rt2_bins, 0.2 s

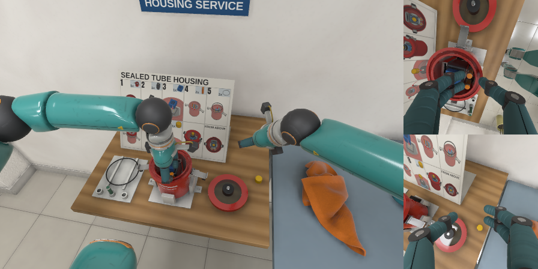R 527 -287 192, 53 23 -81, 40 -92 0, 47, tips 0 -33 146, 12 32 146, -12 31 146. L 422 -52 162, 11 1 -99, -99 -9 -11, 24, tips 0 23 146, 12 -18 146, -12 -18 146. Base. Camera 77 -198 702, 67 10 -74, 12 -99 -3

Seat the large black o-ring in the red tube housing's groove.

0 128 128 128 128 128 128 159 128 128 128 128 128 128 128 128 128 128 128 131 128 128 128 214 128 126 128 128 128 128 128 128 128 128 128 128
